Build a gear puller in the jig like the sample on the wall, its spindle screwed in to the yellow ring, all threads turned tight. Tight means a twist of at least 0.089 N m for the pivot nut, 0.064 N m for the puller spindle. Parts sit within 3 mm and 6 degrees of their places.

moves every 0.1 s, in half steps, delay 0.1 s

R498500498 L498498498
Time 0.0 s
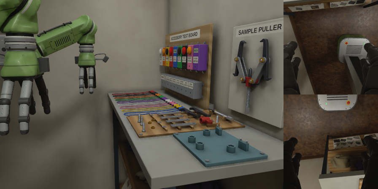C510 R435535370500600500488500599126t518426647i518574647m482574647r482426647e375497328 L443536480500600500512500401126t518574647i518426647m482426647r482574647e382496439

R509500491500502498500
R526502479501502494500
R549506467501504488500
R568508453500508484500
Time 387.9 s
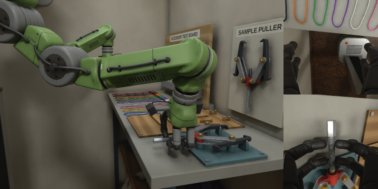C510 R522561392495598520477479595013t519486629i518515630m482515629r482486629e449508390 L454536549500600500530500405126t518574647i518426647m482426647r482574647e402497498

R498500502389500475500
R500500500389500473500t500499501i500500501r500500501
R498502498389498473500i500501500m500501501r500499501
R498502498395498476500i500501500
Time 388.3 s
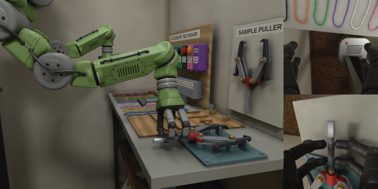C510 R522561390513583445481556580013t519485630i518515631m482515630r482485630e441512400 L454536549500600500530500405126t518574647i518426647m482426647r482574647e402497498

R500498500432498483500
hold
R498498498496500498500t499499501
hold
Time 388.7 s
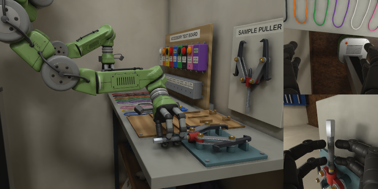C510 R522560389519561423486579560014t519485630i518515630m482515630r482485630e441513403 L454536549500600500530500405126t518574647i518426647m482426647r482574647e402497498

hold
R498500498502500502500t500503500i500498500m500498500r500502500
R498500498504500502500t500505500i500495500m500496500r500504500
R500500498508500501500t500505500m500495500
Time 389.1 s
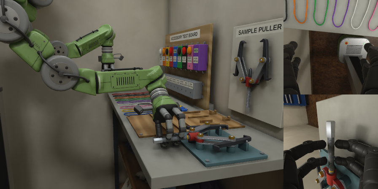C510 R522560389519562424485578561010t518487631i518514630m482514630r482487630e441513403 L454536549500600500530500405126t518574647i518426647m482426647r482574647e402497498

R500498498516500502500t500501499i500498499m500498499r500502499
R498500496554502513500t500505496i500491494m500491494r500509495
R498500496591502523500t500510493i500484489m500484489r500516490
R498498498611500527500i500484490m500484490
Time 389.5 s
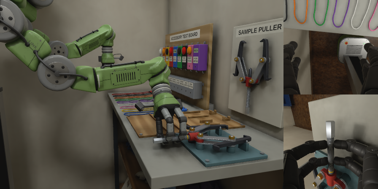C510 R522561390511586450480551584006t518489629i518511629m482511629r482489629e441512399 L454536549500600500530500405126t518574647i518426647m482426647r482574647e402497498

R498498500615500527500i500485491m500485491r500514492
R500496498615500527500t500507496i500486492m500487492r500512493
R500496498615500527500i500487493m500488493r500512494
R500496498615500527500t500506496i500488493r500511494
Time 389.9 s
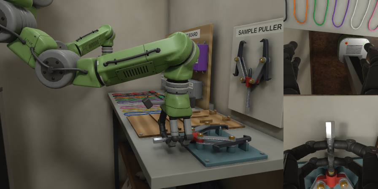C510 R521561392492595529478470593005t518490629i518511629m482511629r482490628e451508388 L454536549500600500530500405126t518574647i518426647m482426647r482574647e402497498

R500496496609502525500i500489493m500489494r500510495
R500494496572502515500
R500494496529502505500t501505497i500490494m500490494r500509495
hold
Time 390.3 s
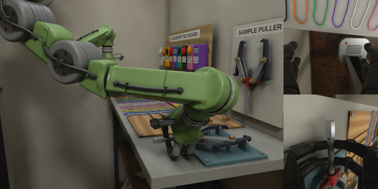C510 R521560394483567573484425565006t518489629i518511630m482511630r482489629e461504377 L455536549500600500530500405126t518574647i518426647m482426647r482574647e402497498

Rr500509495
Rt500504498i500492496m500492496r500507497
R500498496496500500500t500501499i500497499m500497499r500503499
R500498496494500499500t499500500i500501500m500501500r500500499
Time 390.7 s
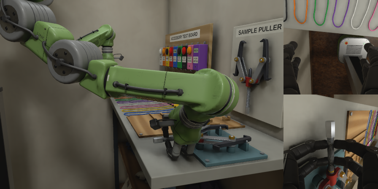C510 R521560394483567572484426565007t519489630i518512630m482512630r482489630e461504377 L454536549500600500530500405126t518574647i518426647m482426647r482574647e402497498

R500498498486500497500t500499499r500499499
R498498498471500495500t500498499i500501499m500501499r500499499
R496502500439498488500i500501499m500501499r500498500
R496502502408498481500m500501499
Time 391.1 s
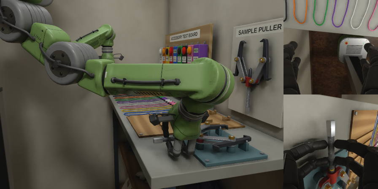C510 R522560393487582556481443580011t519487629i518514630m482514630r482487629e456506382 L455535549500600500530500405126t518574647i518426647m482426647r482574647e402497498

R496500504391500477500r500499500
R496500502387500473500
R496500500387500473500t500499501
R498500498389500473500r500499500
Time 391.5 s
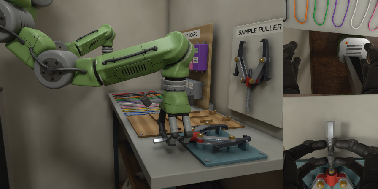C510 R522561391504598481477519596012t519486629i518514630m482515630r482486629e443510396 L454536549500600500530500405126t518574647i518426647m482426647r482574647e402497498

R500502498389500475500t500499501i500501501m500501501r500499501
R500502500395498476500t500499501r500499501
R500498502432498483500r500499501
R498496500471498491500
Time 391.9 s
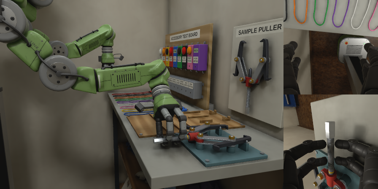C510 R522560390518563425485578561014t519485630i518515631m482515630r482485630e442513403 L455536549500600500530500405126t518574647i518426647m482426647r482574647e402497498

hold
Re504490502
R498500498
hold
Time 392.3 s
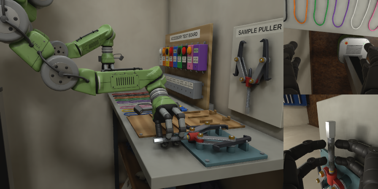C510 R522560389519561423486579559014t519485630i518515631m482515630r482485630e441512404 L454536549500600500530500405126t518574647i518426647m482426647r482574647e402497498

Rt500503500i500497500m500497500r500502500
R500500500502500502500t500505500i500495500m500495500r500505500
R500500498506500501500t500502500i500498500m500498500r500502500
R498498498508500501500t500503498i500493497m500494497r500506497
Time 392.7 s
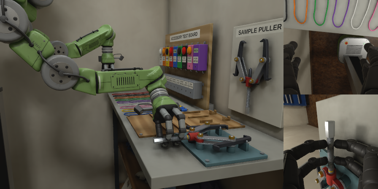C510 R522560389519562424485578561009t519488631i518513631m482513631r482487631e441512403 L454536549500600500530500405126t518574647i518426647m482426647r482574647e402497498

R498498498517500504500t500509494i500486490m500486491r500514491
R498500496552502513500t500512492i500481487m500481487r500518488
R498500498591502523500t500510494i500484489m500484490r500516490
R498498498611500527500t500508495i500485491m500486492r500514492
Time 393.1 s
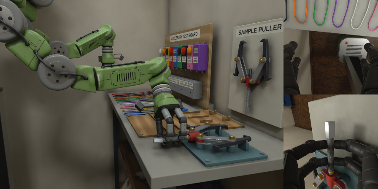C510 R522561390511586450480551584005t519490629i518511629m482511629r482489628e441511399 L454536549500600500530500405126t518574647i518426647m482426647r482574647e402497498

R498496498615500527500i500487492m500487493r500512494
R500496498617500527500t500507496m500488493
R500498498617500527500i500488493m500489494r500511495
R500498498615502527500t499506496r500510495
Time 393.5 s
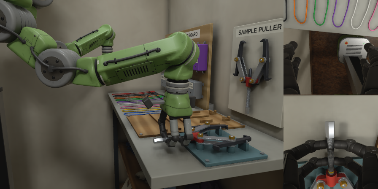C510 R522561393492595529477470593005t519490629i518511630m482511629r482489629e451508388 L454536549500600500530500405126t518574647i518426647m482426647r482574647e402497498

R500496496607502526500t499506497i500489494m500490495
R500496496570502515500t500505497r500509496
R500496496529502505500i500490494
Rm500490494r500508496
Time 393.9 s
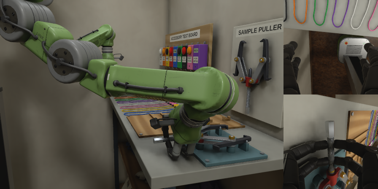C510 R521560394483567573484425565006t519489629i518511630m482511630r482489629e462504377 L455536549500600500530500405126t518574647i518426647m482426647r482574647e402497498

Rm500491494
Rt500503498i500493496m500493496r500506497
Rt500501499i500497499m500498499r500502499
R500498496494498501500t500499500i500501500m500501500r500500499
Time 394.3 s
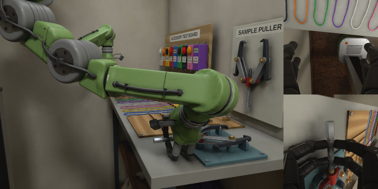C510 R521560394484567573484425565007t519488630i518512631m482512630r482489630e462504377 L454536549500600500530500405126t518574647i518426647m482426647r482574647e402497498

R500498498484498498500t500499500m500501500r500499500
R498498498469500495500t500498499i500501499m500501499r500499499
R496502500439500488500t500498500i500501499m500502499r500498500
R496502502408500479500i500501499
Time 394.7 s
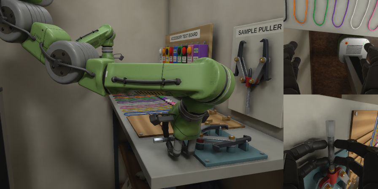C510 R522560393487582555481443580012t519486629i518514631m482515630r482487629e457506382 L455536549500600500530500405126t518574647i518426647m482426647r482574647e402497498

R494500505391498475500
R496500502389500475500
R498500500389500475500i500501500
R500500498389500473500t500499500r500499500
